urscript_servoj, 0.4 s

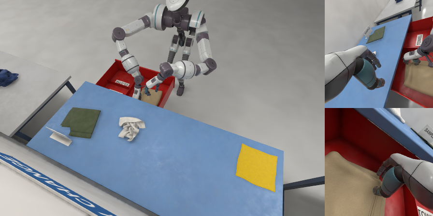R joints -55 147 48 93 39 -43 100, 823 -171 644, 0 -1 -100, 100 -7 0, 44, tips 22 25 153, 30 90 154, 6 90 154. L joints 105 29 -56 83 71 -75 -2, 882 45 982, 0 0 -100, -68 73 0, 43, tips 22 -26 153, 30 -90 154, 6 -90 154. Torso joints 359. Base. Camera 1621 437 2011, -50 -21 -84, -36 93 -2
servoj([-0.9659, 2.5657, 0.8384, 1.6167, 0.6764, -0.7588, 1.7403]) # right
rq_move(161) # right
set_thumb([0.022, 0.025, 0.153]) # right
set_index([0.030, 0.090, 0.154]) # right
set_middle([0.006, 0.090, 0.154]) # right
servoj([1.8286, 0.5013, -0.9753, 1.4433, 1.2455, -1.3146, -0.0291]) # left
rq_move(162) # left
set_thumb([0.022, -0.026, 0.153]) # left
set_index([0.030, -0.090, 0.154]) # left
set_middle([0.006, -0.090, 0.154]) # left
set_torso([0.359])
set_base([0.000, 0.000, 0.0000])

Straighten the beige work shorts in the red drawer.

servoj([-0.9751, 2.5683, 0.8391, 1.6095, 0.6685, -0.7561, 1.7451]) # right
set_thumb([0.022, 0.026, 0.153]) # right
set_thumb([0.022, -0.025, 0.153]) # left
set_base([0.000, 0.000, 0.0001])
